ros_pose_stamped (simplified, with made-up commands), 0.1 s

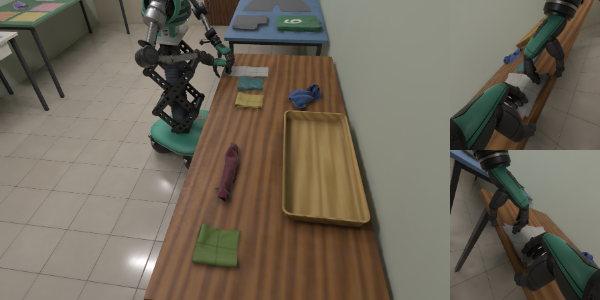R 323 -113 788, 19 16 -97, 77 59 25, 44, tips 15 17 125, 21 76 126, 4 76 125, -13 77 122, -27 79 109. L 327 -2 790, 19 -15 -97, -77 59 -24, 45, tips 15 -17 124, 21 -77 125, 4 -77 125, -12 -78 122, -28 -79 110. Base. Camera 606 -1825 1680, -13 74 -66, 99 14 -3
right_pose: {position: {x: 0.3225, y: -0.1129, z: 0.7881}, orientation: {x: 0.437, y: 0.891, z: 0.114, w: 0.053}}
right_gripper: {position: 0.0440}
right_thumb: {thumb_x: 0.0146, thumb_y: 0.0174, thumb_z: 0.1246}
right_index: {index_x: 0.0210, index_y: 0.0763, index_z: 0.1257}
right_middle: {middle_x: 0.0040, middle_y: 0.0765, middle_z: 0.1255}
right_ring: {ring_x: -0.0127, ring_y: 0.0769, ring_z: 0.1218}
right_little: {little_x: -0.0274, little_y: 0.0790, little_z: 0.1091}
left_pose: {position: {x: 0.3267, y: -0.0024, z: 0.7896}, orientation: {x: -0.437, y: 0.891, z: -0.110, w: 0.054}}
left_gripper: {position: 0.0449}
left_thumb: {thumb_x: 0.0152, thumb_y: -0.0171, thumb_z: 0.1239}
left_index: {index_x: 0.0213, index_y: -0.0770, index_z: 0.1252}
left_middle: {middle_x: 0.0039, middle_y: -0.0771, middle_z: 0.1252}
left_ring: {ring_x: -0.0125, ring_y: -0.0775, ring_z: 0.1218}
left_little: {little_x: -0.0280, little_y: -0.0794, little_z: 0.1097}
base: {forward: 0.0000, left: 0.0000, turn_left: 0.000}

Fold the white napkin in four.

right_pose: {position: {x: 0.3224, y: -0.1131, z: 0.7862}, orientation: {x: 0.438, y: 0.890, z: 0.113, w: 0.052}}
right_gripper: {position: 0.0442}
right_thumb: {thumb_x: 0.0148, thumb_y: 0.0174, thumb_z: 0.1246}
right_index: {index_x: 0.0209, index_y: 0.0764, index_z: 0.1257}
right_middle: {middle_x: 0.0041, middle_y: 0.0762, middle_z: 0.1257}
right_ring: {ring_x: -0.0127, ring_y: 0.0771, ring_z: 0.1218}
right_little: {little_x: -0.0273, little_y: 0.0788, little_z: 0.1090}
left_pose: {position: {x: 0.3266, y: -0.0025, z: 0.7879}, orientation: {x: -0.437, y: 0.891, z: -0.109, w: 0.053}}
left_gripper: {position: 0.0447}
left_thumb: {thumb_x: 0.0154, thumb_y: -0.0173, thumb_z: 0.1239}
left_index: {index_x: 0.0213, index_y: -0.0763, index_z: 0.1252}
left_middle: {middle_x: 0.0040, middle_y: -0.0767, middle_z: 0.1252}
left_ring: {ring_x: -0.0124, ring_y: -0.0777, ring_z: 0.1218}
left_little: {little_x: -0.0279, little_y: -0.0792, little_z: 0.1096}
